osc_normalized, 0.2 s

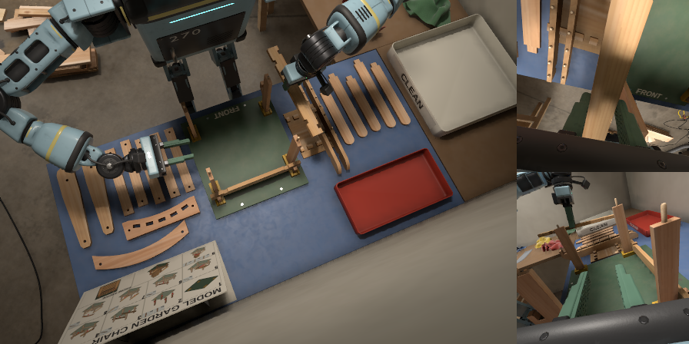R 401 -161 182, 7 98 -18, 99 -9 -9, 36. L 323 202 198, -20 -12 -97, 9 -99 11, 35. Base. Camera 782 -126 1112, -25 13 -96, 38 93 3

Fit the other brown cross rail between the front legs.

[0.015, 0.160, 0.090, -0.121, -0.286, 0.265, 0.35, -0.086, -0.109, 0.280, -0.362, 0.098, 0.062, 0.54, 0.000, 0.000, 0.000]
